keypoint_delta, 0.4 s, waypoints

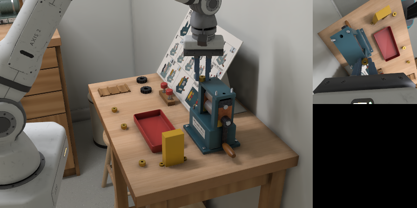R 122 496 1035, 0 100 0, -100 0 6, 18. Base. Camera 1551, -1 49 87, 100 3 0

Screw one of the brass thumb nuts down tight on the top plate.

R500500500505499471495499529 B500500500
